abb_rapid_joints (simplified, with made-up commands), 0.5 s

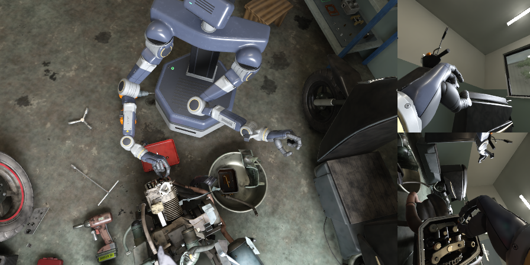R joints 35 43 -64 59 -49 53 36, 616 -33 355, 69 57 -43, -32 79 53, 16, tips 15 32 124, 24 63 125, 6 63 126, -10 42 65, -21 39 59. L joints -40 52 83 113 -35 15 14, 453 483 677, 66 75 4, 40 -31 -86, 12, tips 18 -28 106, 17 -66 108, 6 -43 74, -10 -40 66, -22 -39 60. Torso joints 22. Base. Camera 881 62 1641, -38 1 -92, -24 97 11
T_ROB_R: MoveAbsJ [35.0,42.9,-63.6,59.2,-49.0,53.0,35.9], v10, fine, tool0;
T_ROB_R: g_MoveTo 16.1;
T_ROB_R: Set_thumb [14.7,31.6,124.1];
T_ROB_R: Set_index [23.6,62.5,125.2];
T_ROB_R: Set_middle [6.0,62.7,125.5];
T_ROB_R: Set_ring [-10.0,41.5,64.6];
T_ROB_R: Set_little [-21.1,39.0,59.1];
T_ROB_L: MoveAbsJ [-40.4,51.8,82.7,113.2,-35.1,14.5,14.3], v10, fine, tool0;
T_ROB_L: g_MoveTo 12.2;
T_ROB_L: Set_thumb [17.9,-27.5,106.1];
T_ROB_L: Set_index [17.5,-66.5,107.6];
T_ROB_L: Set_middle [6.4,-43.0,73.6];
T_ROB_L: Set_ring [-10.0,-40.1,65.9];
T_ROB_L: Set_little [-21.5,-38.9,59.6];
Set_torso [21.9];
Set_base [0.0,0.0,0.0];

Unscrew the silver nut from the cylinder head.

T_ROB_R: MoveAbsJ [33.4,19.3,-53.4,71.9,-29.3,24.5,53.6], v200, fine, tool0;
T_ROB_R: Set_thumb [14.8,32.0,124.2];
T_ROB_R: Set_index [23.6,62.6,125.2];
T_ROB_R: Set_middle [6.0,62.7,125.6];
T_ROB_R: Set_ring [-10.0,40.1,65.9];
T_ROB_R: Set_little [-20.8,38.5,58.7];
T_ROB_L: MoveAbsJ [-40.4,51.8,82.8,113.2,-35.1,14.6,14.3], v10, fine, tool0;
T_ROB_L: g_MoveTo 12.8;
T_ROB_L: Set_thumb [17.8,-27.5,106.0];
T_ROB_L: Set_index [17.4,-66.6,107.6];
T_ROB_L: Set_middle [6.4,-43.9,73.0];
T_ROB_L: Set_ring [-10.0,-40.1,65.8];
T_ROB_L: Set_little [-21.6,-39.0,60.0];
Set_base [0.0,0.1,0.0];
